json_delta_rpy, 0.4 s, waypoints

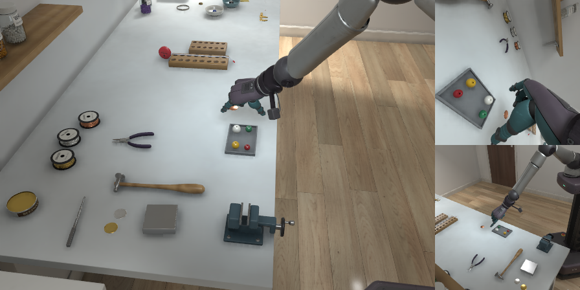R 694 180 80, 34 -34 -88, 71 71 0, 72, tips 15 -12 123, 15 106 124, 6 44 74, -10 40 67, -21 39 60. Camera -26 826 748, 61 -47 -64, -61 -79 0

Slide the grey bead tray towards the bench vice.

{"arm": {"position": {"x": -2.6, "y": -5.7, "z": -63.6}, "thumb": {"thumb_x": -0.2, "thumb_y": 0.3, "thumb_z": 0.1}, "index": {"index_x": 0.3, "index_y": 0.1, "index_z": 0.5}, "middle": {"middle_x": 0.0, "middle_y": 0.0, "middle_z": -0.1}, "ring": {"ring_x": -0.1, "ring_y": 0.1, "ring_z": 0.2}, "little": {"little_x": -0.5, "little_y": -0.1, "little_z": -0.1}}}
